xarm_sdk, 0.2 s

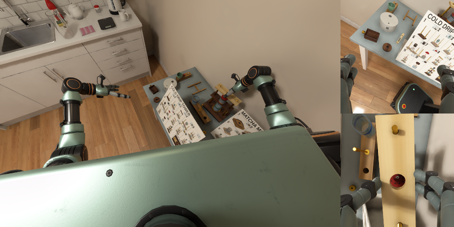R 498 -477 246, 20 11 -97, 46 -89 -1, 48, tips 0 -32 145, 12 33 147, -12 33 146. L 574 216 315, 26 -70 -67, -75 -58 31, 126, tips 0 75 145, 12 -74 147, -12 -74 147. Base. Camera 114 -10 890, 42 -7 -90, -16 -99 0
right.set_servo_cartesian([498.0, -477.3, 246.3, -179.5, -13.0, 27.2])
right.set_gripper_position(321)
right.move_thumb(0.0, -31.7, 145.0)
right.move_index(11.5, 33.1, 146.5)
right.move_middle(-11.5, 32.9, 146.4)
left.set_servo_cartesian([574.4, 216.3, 314.5, 155.1, -42.6, -35.1])
left.set_gripper_position(850)
left.move_thumb(0.0, 75.1, 145.4)
left.move_index(11.5, -74.1, 146.5)
left.move_middle(-11.5, -74.1, 146.5)
base.move(0.0, 0.0, 0.0)

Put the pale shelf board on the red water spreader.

right.set_servo_cartesian([498.4, -477.5, 246.1, -179.6, -13.1, 27.3])
right.set_gripper_position(341)
right.move_thumb(0.0, -34.0, 145.0)
right.move_index(11.5, 35.3, 146.5)
right.move_middle(-11.5, 35.2, 146.5)
left.set_servo_cartesian([574.4, 216.4, 314.3, 155.1, -42.6, -35.0])
